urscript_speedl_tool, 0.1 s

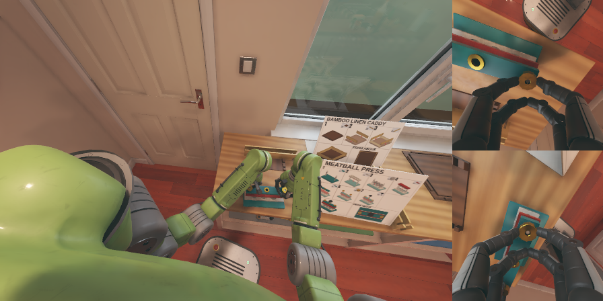R 275 718 275, -7 100 -2, 31 0 -95, 23, tips 19 -19 146, 18 20 146, -18 5 141, -18 -5 141. L 112 717 310, -2 100 7, -97 0 -24, 24, tips 19 20 146, 18 -20 147, -18 -5 142, -18 6 142. Base. Camera 1623, 0 81 59, 100 0 0

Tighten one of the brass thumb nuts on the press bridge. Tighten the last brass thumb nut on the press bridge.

speedl(in_tool([-0.004, -0.036, 0.000, 0.14, -0.01, 2.14]), a=5) # right
rq_move(238) # right
set_thumb([0.000, 0.000, 0.000]) # right
set_index([0.000, 0.000, 0.000]) # right
set_middle([0.000, 0.000, 0.000]) # right
set_ring([0.000, 0.000, 0.000]) # right
speedl(in_tool([0.005, -0.036, 0.000, 0.14, -0.01, 2.10]), a=5) # left
rq_move(237) # left
set_thumb([0.000, -0.022, -0.020]) # left
set_index([0.000, 0.030, -0.030]) # left
set_middle([0.000, 0.032, -0.022]) # left
set_ring([0.000, -0.033, -0.031]) # left
set_base([0.000, 0.000, 0.00])
